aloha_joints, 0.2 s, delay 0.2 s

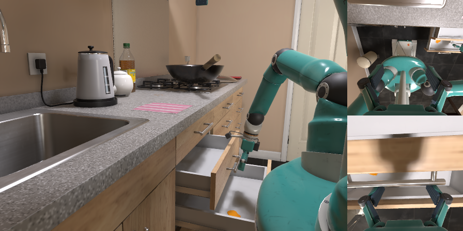R joints 65 53 82 3 23 -69, 323 -636 631, 18 0 -98, 0 -100 0, 96. L joints -48 25 63 -14 107 45, 370 -8 1215, 0 0 -100, 0 -100 0, 96. Torso joints 501. Camera 206 532 1103, 35 -91 -21, -93 -36 0
[-0.829, 0.445, 1.091, -0.243, 1.860, 0.789, 1.00, 1.130, 0.920, 1.425, 0.051, 0.407, -1.205, 1.00, 0.501]

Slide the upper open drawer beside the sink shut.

[-0.829, 0.447, 1.089, -0.244, 1.861, 0.789, 1.00, 1.048, 1.018, 1.251, 0.328, 0.427, -1.378, 1.00, 0.501]
